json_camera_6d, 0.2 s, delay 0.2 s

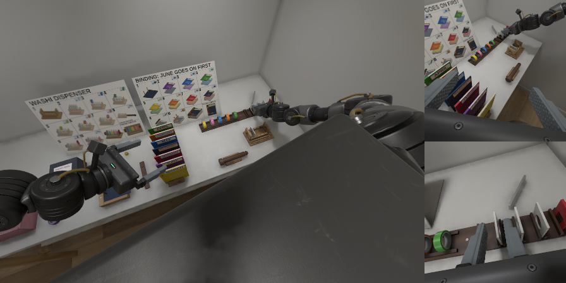R 252 -202 942, -29 -34 90, 93 -31 18, 26. L -187 43 490, 55 -30 78, 74 62 -28, 110. Base. Camera 1606, 0 -49 -87
{"right": {"position": [0.252, -0.202, 0.942], "rotation": [-0.217, -0.887, -0.407, 0.933, -0.311, 0.179], "gripper": 0.026}, "left": {"position": [-0.187, 0.043, 0.490], "rotation": [0.397, -0.725, -0.563, 0.736, 0.618, -0.277], "gripper": 0.110}, "base": [0.000, 0.000, 0.000]}

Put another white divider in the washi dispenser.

{"right": {"position": [0.247, -0.197, 0.973], "rotation": [-0.218, -0.887, -0.407, 0.933, -0.311, 0.179], "gripper": 0.026}, "left": {"position": [-0.187, 0.043, 0.490], "rotation": [0.397, -0.725, -0.563, 0.736, 0.618, -0.277], "gripper": 0.110}, "base": [0.000, 0.000, 0.000]}
